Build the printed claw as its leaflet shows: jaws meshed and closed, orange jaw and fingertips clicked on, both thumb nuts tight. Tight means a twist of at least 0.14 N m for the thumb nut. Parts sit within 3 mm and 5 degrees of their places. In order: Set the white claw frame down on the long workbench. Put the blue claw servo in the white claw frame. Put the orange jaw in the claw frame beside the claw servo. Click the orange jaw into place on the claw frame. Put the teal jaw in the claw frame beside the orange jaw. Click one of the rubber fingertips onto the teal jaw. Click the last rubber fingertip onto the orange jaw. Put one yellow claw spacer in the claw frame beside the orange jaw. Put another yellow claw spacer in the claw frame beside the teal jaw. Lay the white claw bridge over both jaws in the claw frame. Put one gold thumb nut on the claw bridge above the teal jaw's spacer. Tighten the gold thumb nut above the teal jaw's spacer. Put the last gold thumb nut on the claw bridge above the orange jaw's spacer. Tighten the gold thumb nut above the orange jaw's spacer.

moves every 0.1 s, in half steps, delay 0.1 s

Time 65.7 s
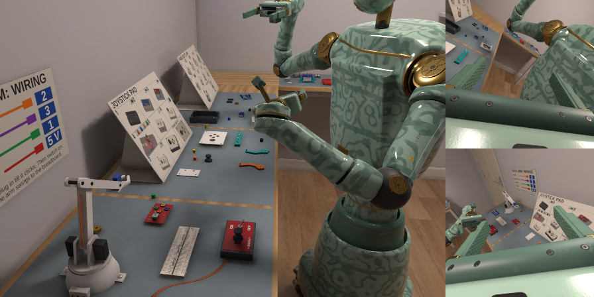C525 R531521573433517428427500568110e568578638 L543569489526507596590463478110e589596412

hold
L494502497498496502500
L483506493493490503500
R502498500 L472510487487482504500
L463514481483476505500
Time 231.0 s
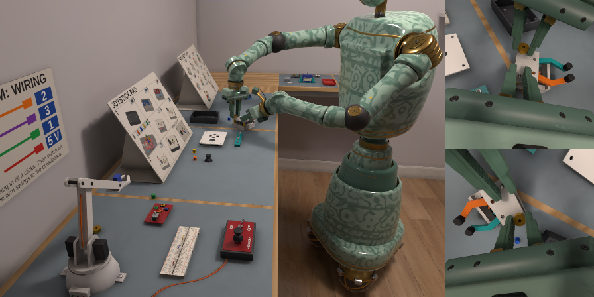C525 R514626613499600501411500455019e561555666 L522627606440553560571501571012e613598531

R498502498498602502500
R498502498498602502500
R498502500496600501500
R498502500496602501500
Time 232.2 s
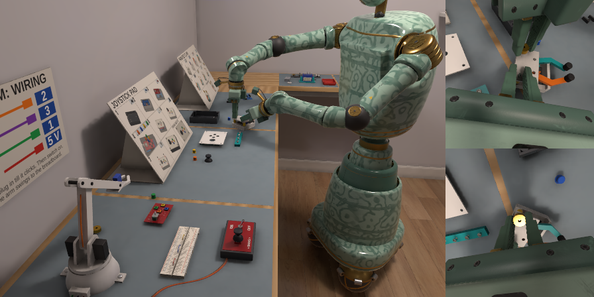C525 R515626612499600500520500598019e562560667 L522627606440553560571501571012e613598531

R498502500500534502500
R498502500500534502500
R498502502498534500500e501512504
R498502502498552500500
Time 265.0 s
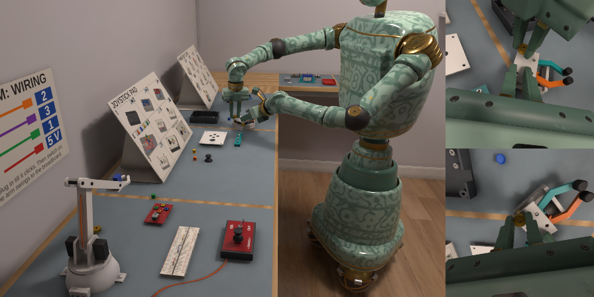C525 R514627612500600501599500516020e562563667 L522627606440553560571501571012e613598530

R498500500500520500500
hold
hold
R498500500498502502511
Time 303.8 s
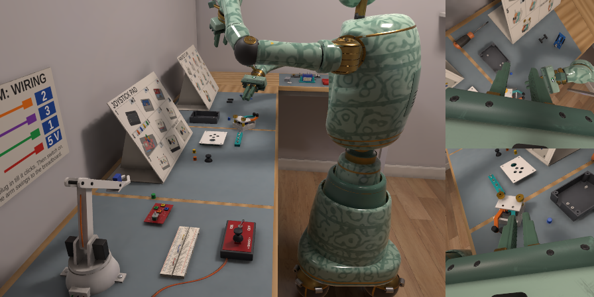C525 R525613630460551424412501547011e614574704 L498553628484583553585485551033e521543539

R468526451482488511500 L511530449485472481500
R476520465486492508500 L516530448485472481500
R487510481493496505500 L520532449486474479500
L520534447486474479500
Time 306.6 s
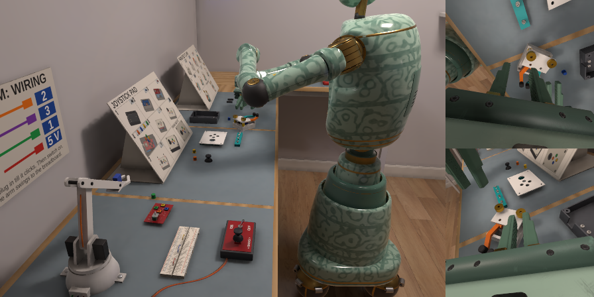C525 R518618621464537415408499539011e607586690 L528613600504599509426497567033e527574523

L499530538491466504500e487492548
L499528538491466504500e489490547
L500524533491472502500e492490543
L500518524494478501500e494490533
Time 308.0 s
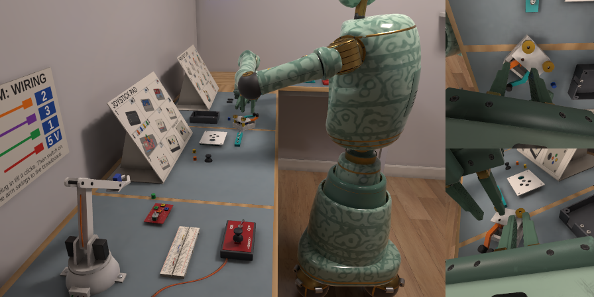C525 R518618621464537415408499539011e607586690 L527622611500600500408500539033e524572539

hold
hold
R496500487500498500488 L489500482500502500500
R491500474 L480504464
R488500465 L481510462
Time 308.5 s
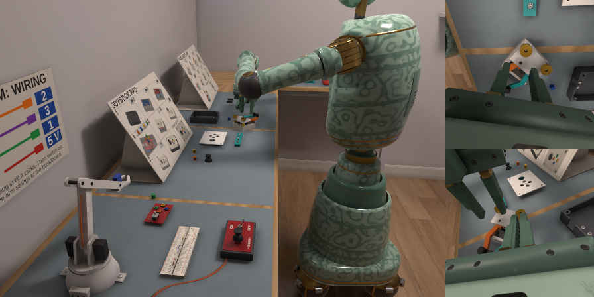C525 R517618619464537414408500538000e606586689 L525622609500600500408500540033e524572537

R488502467 L487514473500502502500
R491504474 L493516484
R493506480500500498500 L496518491
R496508489 L498516498
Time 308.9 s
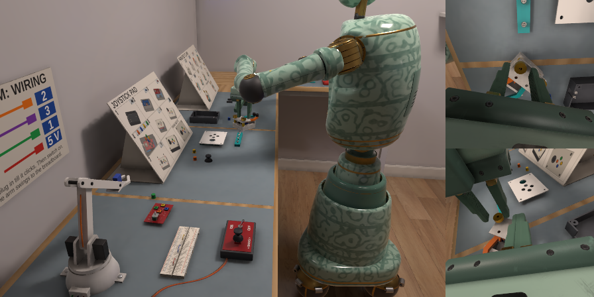C525 R515619613465537414408500538000e602586684 L523625603500600500409500540033e525573531

R499508496 L500510500
L500504500
R502502500 L500502500
hold
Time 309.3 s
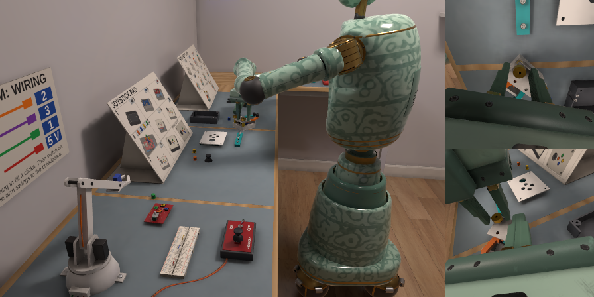C525 R514620612465538414408500538000e601587682 L522628603500600500408500540033e526574531

hold
L502498500500500500467
hold
hold
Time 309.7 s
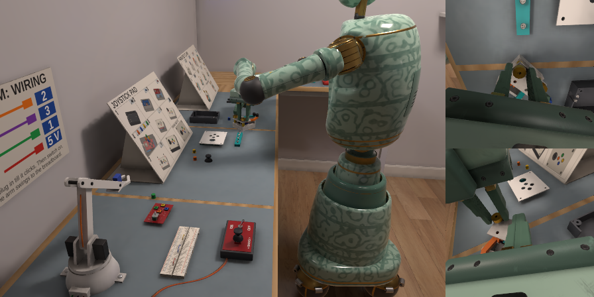C525 R514620612465538414408500538000e602587682 L522628603500600500408500540020e526574531

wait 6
L502498500
hold
hold
hold
R500502498
R500508498
R502510500
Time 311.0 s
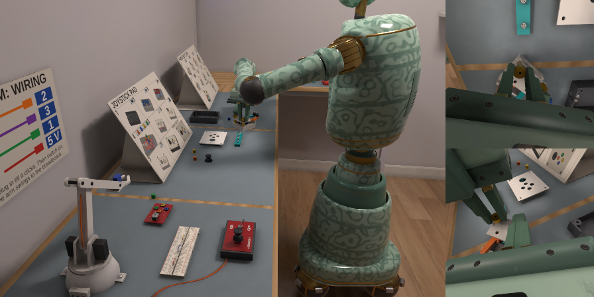C525 R514621611465538414408500538000e601587682 L523628603500600500408500540020e526574531

R502512500
R502514500
hold
hold
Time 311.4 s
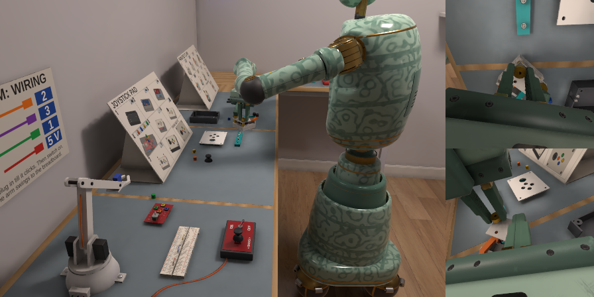C525 R514621611465536414408500538000e602588681 L523628603500600500408500540020e526574531

hold
hold
R502514500 L500500500500508500500
L500500500500546500500
L500500500500586500500
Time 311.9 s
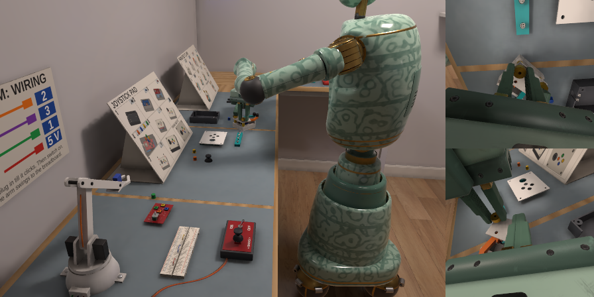C525 R514621611465536414408500538000e602588681 L523628603500600500412500547020e526574531

L500500500500604500500
L500500500500606500500
L500500500500604500500
L500500500498606500500
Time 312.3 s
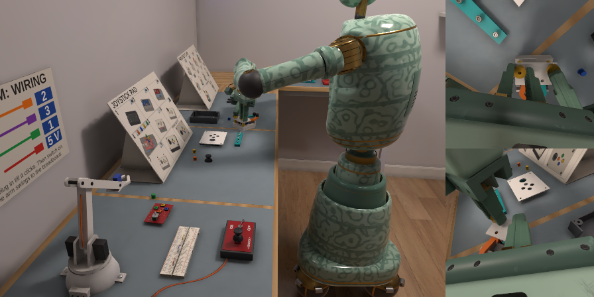C525 R514621611465536414408500538000e602588681 L523628603500600500471500596020e524569531

L500500500498606500500
L500500500500608500500
L500500498500606500500
L500500498498606500500
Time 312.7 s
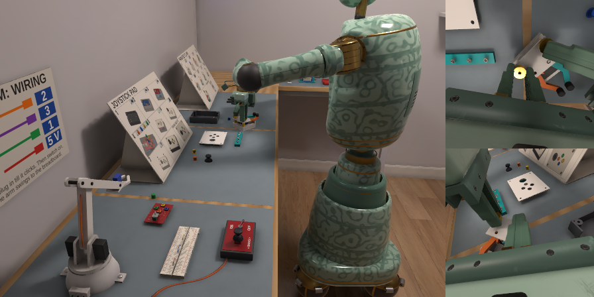C525 R514621611465536414408500538000e602588681 L523628603500600500549500587020e523563531

L500500498498606500500
L500500500498606500500
L500500500498606500500
L500500498500606500500
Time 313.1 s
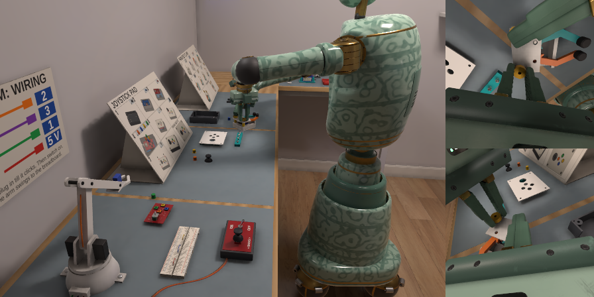C525 R514621611465536414408500538000e602588681 L523628603500600500597500524020e522558532

L500500498500608500500
L500500498498606502500
L500500500498606502500
L500500500498606500500
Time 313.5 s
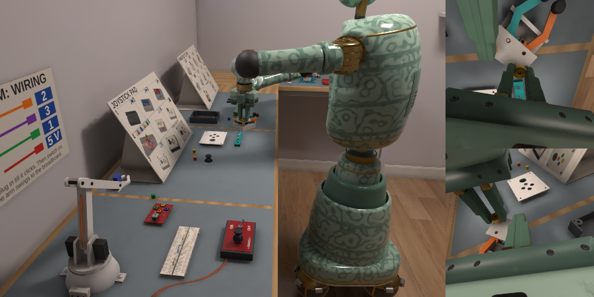C525 R514621611465536414408500538000e602588681 L523628603500600500583500445020e521553534

L498500500500606500500
L498500498500608500500
L498500500498606500500
L498500500498606500500
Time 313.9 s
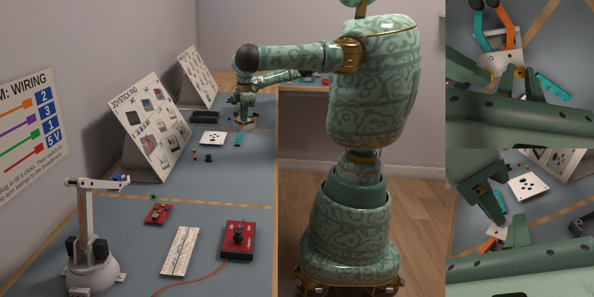C525 R514621611465536414408500538000e602588681 L523628603500600500517500401020e521549535

L498500500498606500500
L498500500498606502500
L498500500500606502500
L498500500498600500500
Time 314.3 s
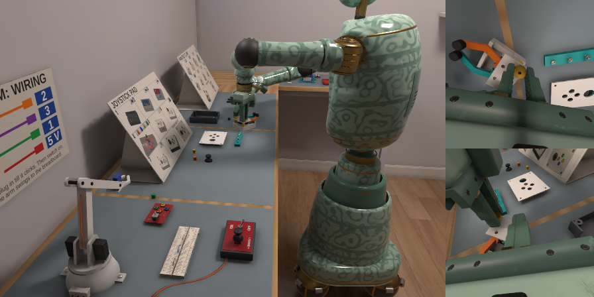C525 R514621611465536414408500538000e602588681 L523628603500600500440500420020e521545536

L498500500498562502500
hold
hold
L500500500500500500500
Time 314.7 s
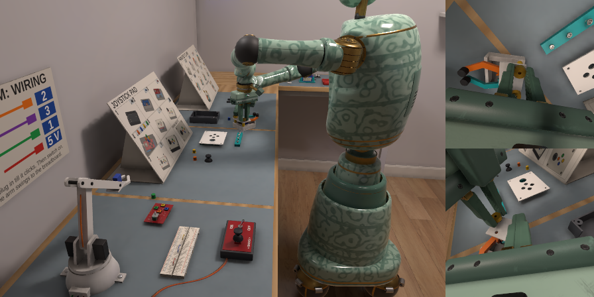C525 R514621611465536414408500538000e602588681 L523628603500600500414500448019e521543537

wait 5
L498500500
hold
hold
L498502500500500500511
L498502500500492500500
L498502500500456500500
L498502500500418500500
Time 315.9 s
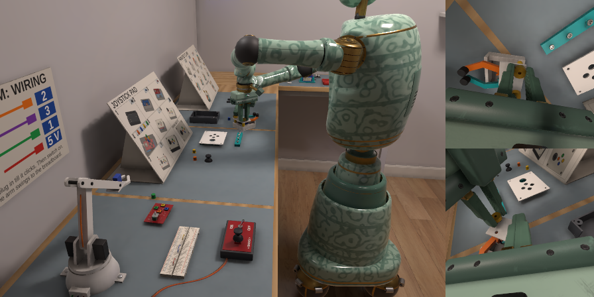C525 R514621611464536414408500538000e602588681 L523628603500600500416500446019e521543537

L498502500500400500500
L498502500500396500500
L498502500500396500500
L500500502500398500500
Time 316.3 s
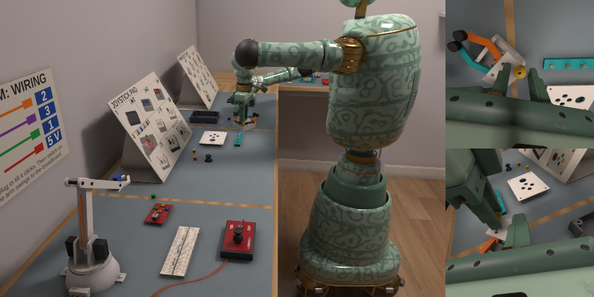C525 R514621611465536414408500538000e602588681 L523628603500600499470499405030e521546536

L500500500500400500500
L500500500502398500500
L500500500502398500500
L500500500500398500500
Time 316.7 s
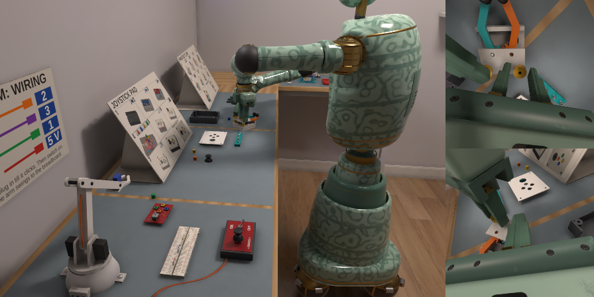C525 R514621611465536414408500538000e602588681 L523628603500600500546500411030e521550535

L500500500500396500500
L498502500500398500500
L500502500500400500500
L500500500502398502500
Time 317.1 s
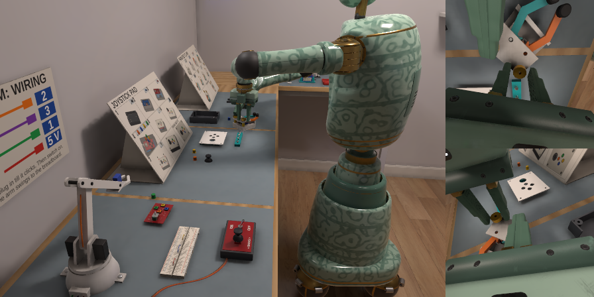C525 R514621611465536414408500538000e602588681 L523628603500600500592499461030e521555534

L500500500502398502500
L500500500500398500500
L500500502500398500500
L498500502500398500500
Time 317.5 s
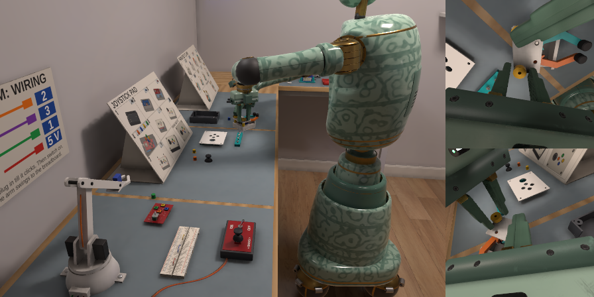C525 R514621611465536414408500538000e602588681 L523628603500600500589500547030e522559532

L500500500500398500500
L500502498502398500500
L500502500502398500500
L498500500500400500500
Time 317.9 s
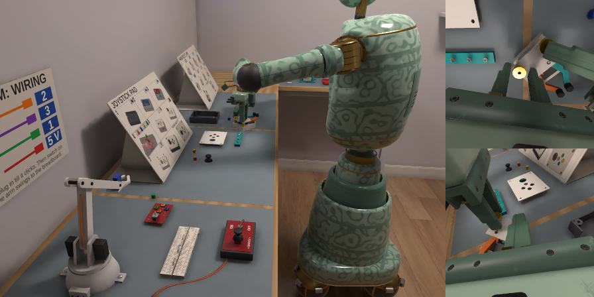C525 R514621611465536414408500538000e602588681 L523628603500600500529500596030e523564531

L498500500500400500500
L500500500500398500500
L500500500500398500500
L500502500500398500500
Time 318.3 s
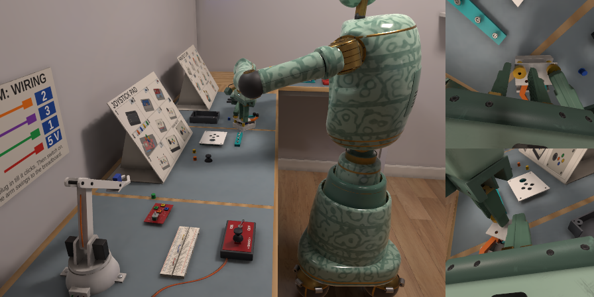C525 R514621611465536414408500538000e602588681 L522628603500600500454500589030e524570531

L500502500500398500500
L500500500500406500500
L500500500500444500500
L500500500500480500500
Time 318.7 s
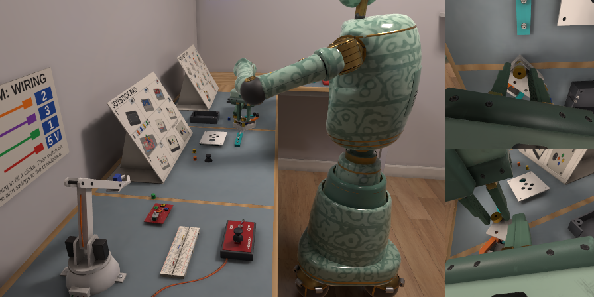C525 R514621611465536414408500538000e602588681 L522628603499600500405500532030e526575531

hold
L500500500500500500470
hold
hold
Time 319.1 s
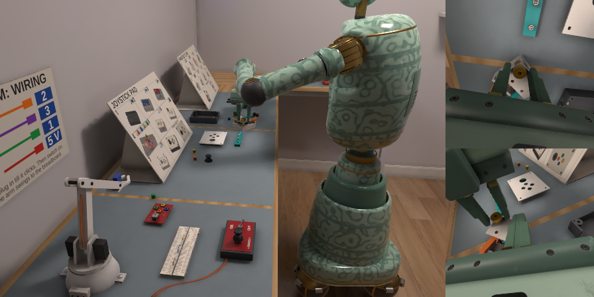C525 R514621611465536414408500538000e602588681 L523628603499600500403500523029e526576531

hold
L498500500500508500500
L498500500500544500500
R502516500 L498500500500582500500
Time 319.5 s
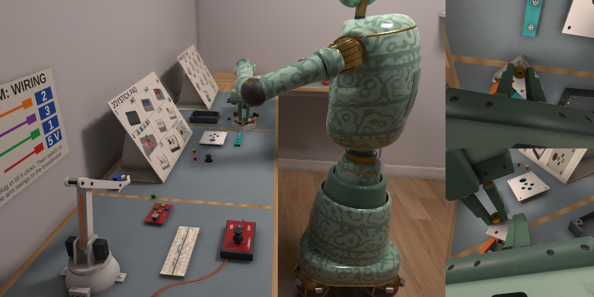C525 R514621611465536414408500538000e602588681 L523628603500600500403500525021e526576531

L500500500500600500500
L500500500500602500500
L500500500498602500500
L500500500498600500500
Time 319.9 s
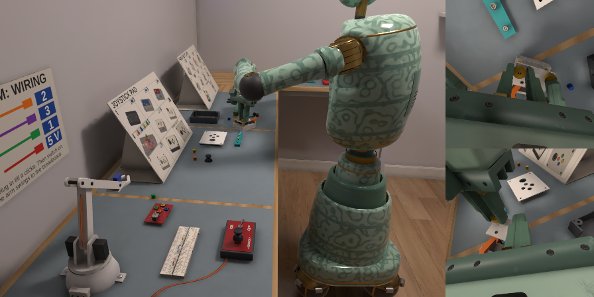C525 R514621611464536414408500538000e602588681 L523628603500600500443499582021e524570531

L500500500500600500500
L500500500500602500500
L500500500498602500500
L498500500498602500500
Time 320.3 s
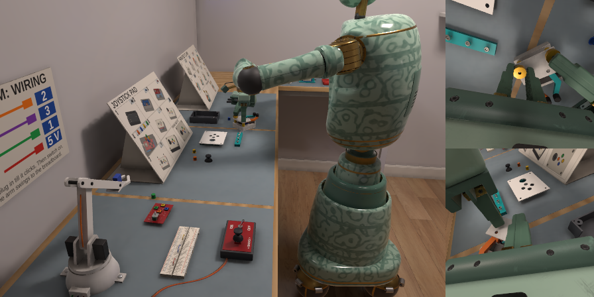C525 R514621611464536414408500538000e602588681 L523628603500600501517500599021e523565531

L498500500498602500500
L498500500500604500500
L498500500500602500500
L498500500500602502500
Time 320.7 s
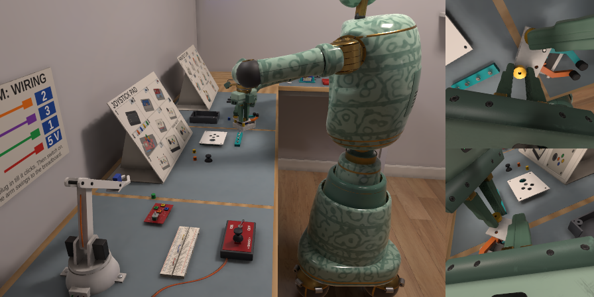C525 R514621611464536414408500538000e602588681 L523628603500600500582499557021e522560532

L498500500500602502500
L498500500498602502500
L498500500498602500500
L498500500500602500500
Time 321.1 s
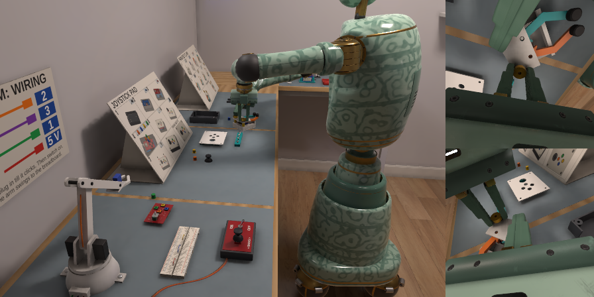C525 R514621611464536414408500538000e602588681 L523628603500600500598500483021e521555533

L498500500500602500500
L498500500500602500500
L498500500500602500500
L498500500500602502500
